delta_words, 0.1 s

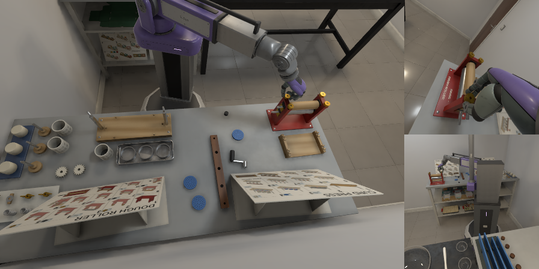R 435 668 530, -1 100 1, 97 1 -23, 16, tips 16 31 122, 24 61 123, 6 63 122, -8 30 72, -17 31 63. Base. Camera 1705, 6 90 43, 100 -7 0

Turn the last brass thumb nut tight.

R right 2 near 2 cw 31 tipright 1 close 15t501521492i498490497m500493497r500499496l501500496 B500500500
